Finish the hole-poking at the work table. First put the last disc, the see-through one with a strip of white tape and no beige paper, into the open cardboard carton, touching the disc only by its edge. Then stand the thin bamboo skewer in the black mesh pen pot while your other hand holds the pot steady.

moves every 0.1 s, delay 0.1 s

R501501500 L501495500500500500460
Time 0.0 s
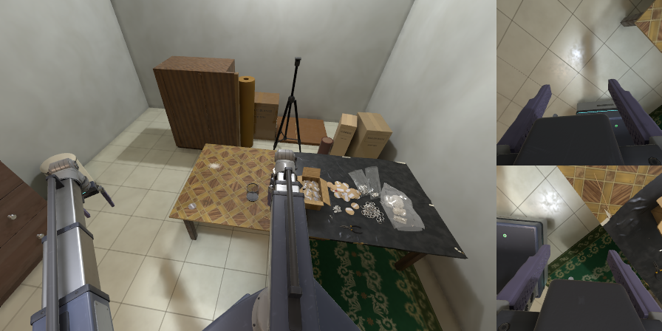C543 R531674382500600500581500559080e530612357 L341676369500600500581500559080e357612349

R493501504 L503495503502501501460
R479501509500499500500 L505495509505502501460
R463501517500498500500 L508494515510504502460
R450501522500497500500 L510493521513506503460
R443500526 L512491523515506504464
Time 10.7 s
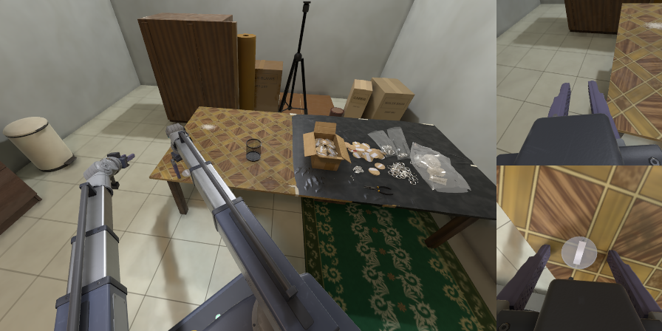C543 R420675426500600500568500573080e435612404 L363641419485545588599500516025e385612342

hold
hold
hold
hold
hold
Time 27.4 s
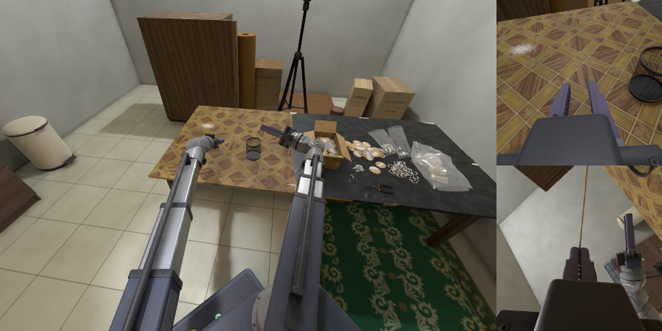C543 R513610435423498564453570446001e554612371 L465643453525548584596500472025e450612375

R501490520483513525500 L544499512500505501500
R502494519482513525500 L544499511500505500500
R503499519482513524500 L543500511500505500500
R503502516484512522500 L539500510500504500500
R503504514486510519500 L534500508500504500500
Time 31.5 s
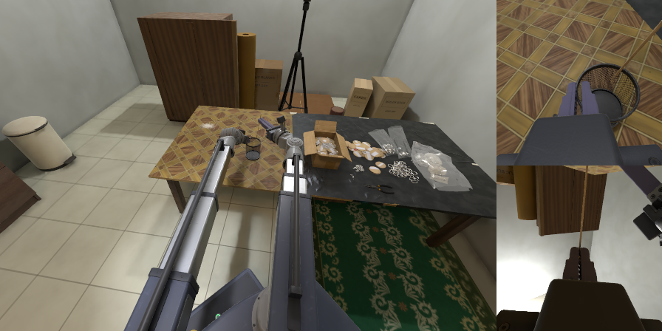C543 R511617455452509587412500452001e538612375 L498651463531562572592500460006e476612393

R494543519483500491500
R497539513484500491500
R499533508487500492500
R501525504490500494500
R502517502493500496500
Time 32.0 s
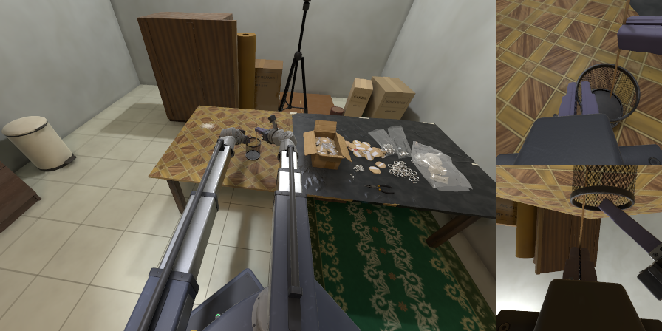C543 R509634461455535582412500452001e535612385 L498651463531562572592500460006e476612393

R502510501
hold
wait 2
R501501500500500500523
hold
hold
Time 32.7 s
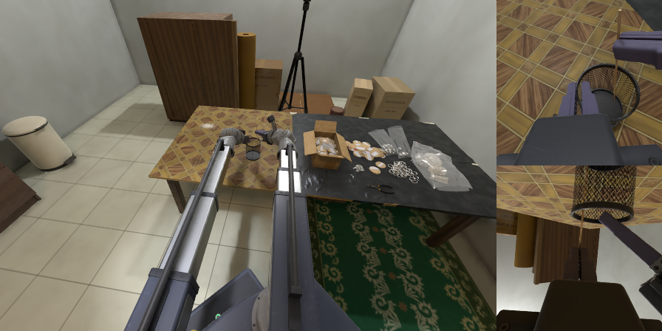C543 R510636461456539581412500452001e535612386 L498651463531562572592500460006e476612393

hold
hold
hold
R503498496501500501500 L501499500500500500518
R509495491502499502500
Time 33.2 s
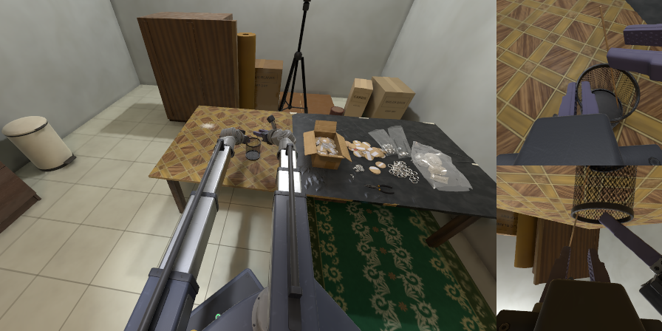C543 R510636461456539581412500452024e535612386 L498651463531562572592500460006e476612393

R516491484504499503500
R521487479505500504500
R523483474507500505540
R524481473508500505540
R522482475508500505540 L500494499503500499500
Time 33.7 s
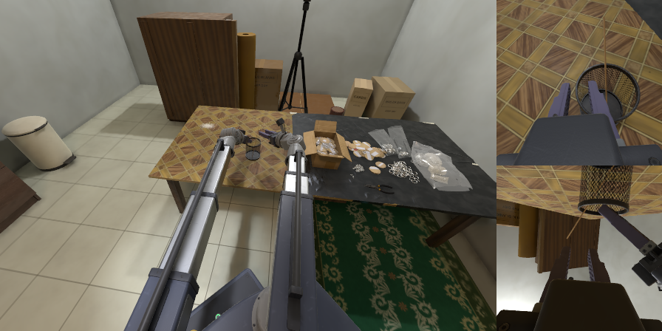C543 R519630451453529584413499452030e543612374 L498651463531562572592500460025e476612393

R519484478507500504540 L500484498508500497500
R515487483506500503540 L496477489512500495500
R511490487505500502533 L490474476512500495500
R507494492 L485476465511500495540
L483479459509500496540
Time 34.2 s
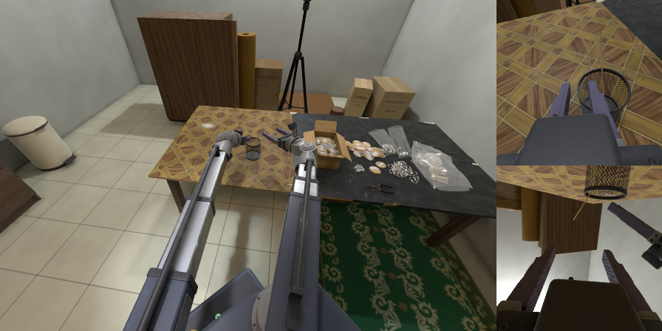C543 R525624443452519586413500451070e548612366 L495643457535550580592500460025e473612385

L483484460507500497540
L486487464506500498540
L489489472505500498540
L493492480
L495495488502500499500
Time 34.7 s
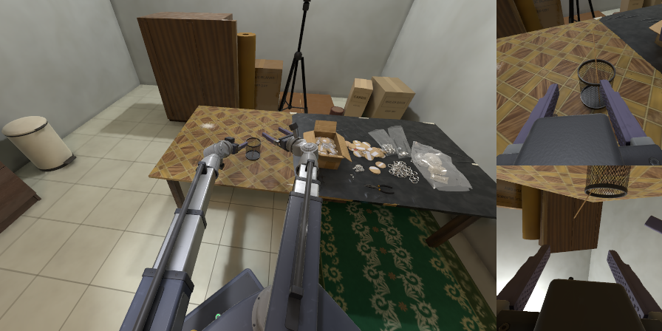C543 R525623443452519586413500452080e549612365 L488637441537540584592500460062e464612364

hold
hold
L501499500
hold
hold
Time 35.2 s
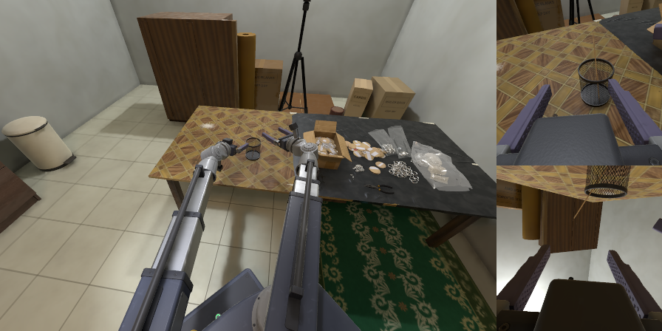C543 R525623443452519586413500452080e548612365 L487636439537538585592500460080e463612360

hold
hold
hold
hold
hold
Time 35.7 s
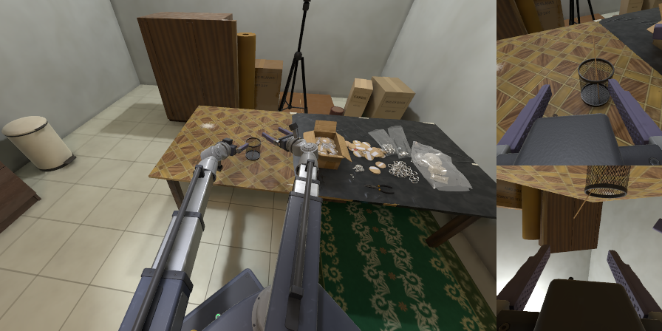C543 R525623443452519586413500452080e548612365 L487636439537539585592500460080e463612360

done
